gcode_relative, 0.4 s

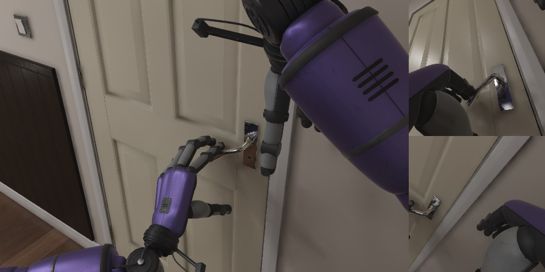R 768 -70 1184, 0 0 -100, 100 0 0, 168, tips 26 -18 216, 37 182 218, 7 183 219, -22 184 213, -49 181 180. L 887 183 909, 97 -10 -23, -25 -36 -90, 168, tips 26 19 216, 36 -169 222, 7 -183 219, -22 -184 213, -49 -181 180. Camera 140 -318 1592, 69 51 -52, 59 -81 -2

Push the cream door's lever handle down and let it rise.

T2 G91 G1 X-1.6 Y21.9 Z20.2 A12.0 B-0.1 C-0.4 S168.0
T2 M100 (index) 0.8 -7.4 -2.0
